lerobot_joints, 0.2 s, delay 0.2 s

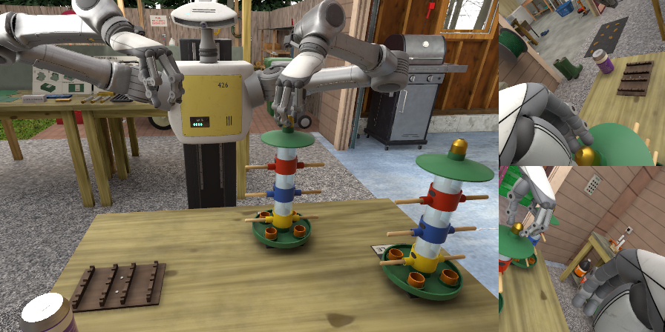R joints 100 85 -67 136 91 -48 40, 525 -127 382, 18 19 -96, 67 69 26, 38, tips 14 24 134, 26 78 135, 7 78 136, -11 43 71. L joints 80 71 -43 129 95 -76 35, 535 145 331, -1 1 -100, -69 72 1, 25, tips 15 -30 134, 26 -71 135, 7 -71 134, -11 -44 65. Torso joints 574. Base. Camera 1180 -80 513, -89 18 -41, 20 98 1
{"right_j1.pos": 100.1, "right_j2.pos": 85.0, "right_j3.pos": -66.7, "right_j4.pos": 136.5, "right_j5.pos": 90.9, "right_j6.pos": -48.2, "right_j7.pos": 40.5, "right_grip.pos": 36, "right_thumb_x.pos": 14.2, "right_thumb_y.pos": 23.9, "right_thumb_z.pos": 134.2, "right_index_x.pos": 25.6, "right_index_y.pos": 77.7, "right_index_z.pos": 135.4, "right_middle_x.pos": 6.8, "right_middle_y.pos": 77.9, "right_middle_z.pos": 135.7, "right_ring_x.pos": -10.6, "right_ring_y.pos": 43.3, "right_ring_z.pos": 71.4, "left_j1.pos": 80.0, "left_j2.pos": 70.8, "left_j3.pos": -42.5, "left_j4.pos": 129.4, "left_j5.pos": 95.0, "left_j6.pos": -76.3, "left_j7.pos": 34.7, "left_grip.pos": 24, "left_thumb_x.pos": 15.2, "left_thumb_y.pos": -30.2, "left_thumb_z.pos": 133.9, "left_index_x.pos": 26.0, "left_index_y.pos": -71.1, "left_index_z.pos": 134.9, "left_middle_x.pos": 7.0, "left_middle_y.pos": -71.2, "left_middle_z.pos": 134.3, "left_ring_x.pos": -10.5, "left_ring_y.pos": -44.4, "left_ring_z.pos": 64.6, "t1.pos": 573.9, "forward.pos": 0.0, "left.pos": 0.0, "turn_left.pos": 0.0}

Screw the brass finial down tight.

{"right_j1.pos": 100.1, "right_j2.pos": 85.0, "right_j3.pos": -66.7, "right_j4.pos": 136.4, "right_j5.pos": 90.8, "right_j6.pos": -48.2, "right_j7.pos": 40.5, "right_grip.pos": 37, "right_thumb_x.pos": 14.3, "right_thumb_y.pos": 23.8, "right_thumb_z.pos": 134.2, "right_index_x.pos": 25.3, "right_index_y.pos": 77.6, "right_index_z.pos": 135.2, "right_middle_x.pos": 6.8, "right_middle_y.pos": 78.2, "right_middle_z.pos": 135.8, "right_ring_x.pos": -10.6, "right_ring_y.pos": 43.3, "right_ring_z.pos": 71.5, "left_j1.pos": 89.8, "left_j2.pos": 66.0, "left_j3.pos": -53.1, "left_j4.pos": 136.1, "left_j5.pos": 79.9, "left_j6.pos": -97.2, "left_j7.pos": 86.9, "left_grip.pos": 26, "left_thumb_x.pos": 15.0, "left_thumb_y.pos": -30.0, "left_thumb_z.pos": 133.9, "left_index_x.pos": 26.0, "left_index_y.pos": -72.8, "left_index_z.pos": 134.9, "left_middle_x.pos": 7.1, "left_middle_y.pos": -71.4, "left_middle_z.pos": 135.1, "left_ring_x.pos": -10.5, "left_ring_y.pos": -43.4, "left_ring_z.pos": 70.6, "t1.pos": 573.9, "forward.pos": 0.0, "left.pos": 0.0, "turn_left.pos": 0.0}
